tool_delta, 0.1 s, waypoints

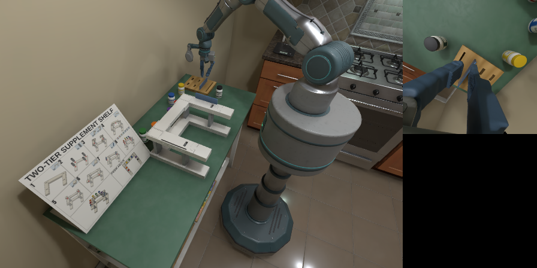R 42 705 1193, 1 100 0, -99 1 15, 15. Base. Camera 844, 3 72 69, 100 -4 0

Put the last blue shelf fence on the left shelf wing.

R448509528499498526500 B500500500
